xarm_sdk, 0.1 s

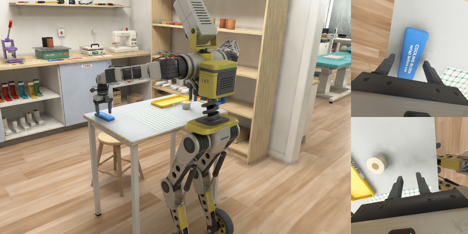R 299 -204 106, 0 0 -100, -100 2 0, 35. L 573 292 36, 0 0 -100, 10 -100 0, 75. Base. Camera -1001 1110 651, 70 -63 -34, -66 -75 3
right.set_servo_cartesian([298.6, -204.1, 106.1, 179.8, 0.0, -91.0])
right.set_gripper_position(270)
left.set_servo_cartesian([572.9, 292.0, 35.7, 180.0, 0.2, 5.5])
left.set_gripper_position(580)
base.move(0.0, 0.0, 0.0)

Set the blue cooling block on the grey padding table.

right.set_servo_cartesian([298.5, -204.0, 106.2, 179.8, 0.0, -91.0])
left.set_servo_cartesian([573.0, 291.8, 18.4, 180.0, 0.0, 5.5])
